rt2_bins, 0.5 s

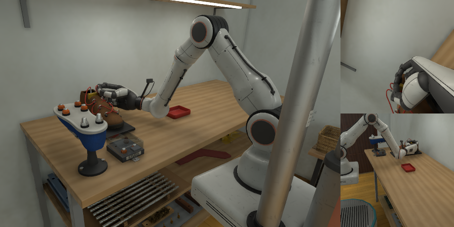R 752 278 136, 23 96 16, 97 -22 -5, 0, tips 27 55 155, 31 74 157, 9 64 89, -15 61 79, -31 60 72. Base. Camera -253 597 445, 75 -55 -37, -58 -82 4

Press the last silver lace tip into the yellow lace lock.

0 128 128 125 128 128 128 255 128 128 128 128 128 128 128 128 128 128 128 128 128 128 128 128 128 128
